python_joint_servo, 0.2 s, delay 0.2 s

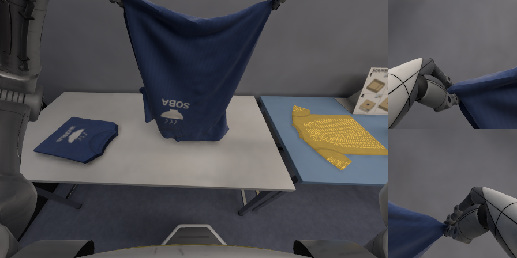R joints 77 66 -17 106 -118 84 -145, 631 -217 606, 53 11 -84, 82 17 55, 0, tips 16 38 135, 25 51 135, 7 56 138, -11 52 131. L joints 73 51 -17 125 48 -100 49, 632 195 606, 53 -11 -84, -82 18 -54, 0, tips 18 -44 134, 26 -55 136, 6 -53 136, -11 -51 131. Torso joints 745. Base. Head 0 48. Camera 135 -1 642, 67 0 -75, 0 -100 0
right.servo_j([1.337, 1.154, -0.293, 1.846, -2.052, 1.470, -2.530])
right.gripper.move(0.000)
right.move_thumb(0.016, 0.038, 0.135)
right.move_index(0.025, 0.051, 0.135)
right.move_middle(0.007, 0.056, 0.138)
right.move_ring(-0.011, 0.052, 0.131)
left.servo_j([1.267, 0.894, -0.291, 2.177, 0.840, -1.738, 0.851])
left.gripper.move(0.000)
left.move_thumb(0.018, -0.044, 0.134)
left.move_index(0.026, -0.055, 0.136)
left.move_middle(0.006, -0.053, 0.136)
left.move_ring(-0.011, -0.051, 0.131)
torso.move(0.745)
base.move(0.000, 0.000, 0.000)
head.move(-0.001, 0.839)

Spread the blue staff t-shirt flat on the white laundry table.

right.servo_j([1.478, 1.131, -0.310, 1.706, -2.063, 1.456, -2.605])
right.move_thumb(0.022, 0.081, 0.113)
right.move_index(0.018, 0.029, 0.123)
right.move_middle(0.005, 0.039, 0.129)
left.servo_j([1.408, 0.889, -0.296, 2.038, 0.834, -1.700, 0.793])
left.move_thumb(0.023, -0.083, 0.113)
left.move_index(0.018, -0.030, 0.124)
left.move_middle(0.005, -0.039, 0.128)
